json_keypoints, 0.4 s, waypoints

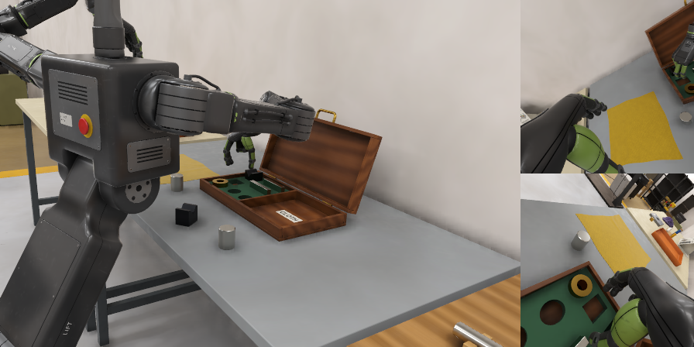R 515 85 97, 4 -1 -100, -16 99 -1, 66, tips 15 7 124, 24 87 125, 6 88 126, -10 40 66, -22 40 59. L 310 398 404, 0 0 -100, -100 0 0, 96, tips 15 12 123, 21 -106 124, 4 -106 125, -13 -107 122, -28 -104 102. Base. Camera -559 -951 522, 72 63 -29, 67 -74 4
{"right": {"points": [510.1, 85.3, 216.5, 522.1, 42.2, 97.1, 508.3, 126.9, 96.0], "thumb": [14.6, 6.5, 124.4], "index": [23.7, 87.1, 125.5], "middle": [6.1, 87.6, 125.7], "ring": [-10.2, 40.1, 65.9], "little": [-21.8, 39.5, 59.4]}, "left": {"points": [310.7, 398.5, 524.4, 252.5, 398.3, 404.5, 368.5, 398.2, 404.3], "thumb": [15.0, 12.0, 123.1], "index": [21.1, -105.7, 124.2], "middle": [4.0, -106.2, 125.3], "ring": [-12.6, -106.9, 121.5], "little": [-28.1, -104.4, 102.2]}, "base": [0.0, 0.0, 0.000]}

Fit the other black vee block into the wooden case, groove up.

{"right": {"points": [440.7, 70.6, 215.3, 467.9, 36.5, 95.5, 418.7, 107.3, 95.2], "thumb": [14.8, 6.2, 124.4], "index": [23.7, 87.3, 125.5], "middle": [6.0, 87.8, 125.7], "ring": [-10.3, 40.4, 65.4], "little": [-21.5, 39.6, 59.5]}, "left": {"points": [310.6, 398.4, 524.4, 252.4, 398.2, 404.5, 368.4, 398.2, 404.3]}}
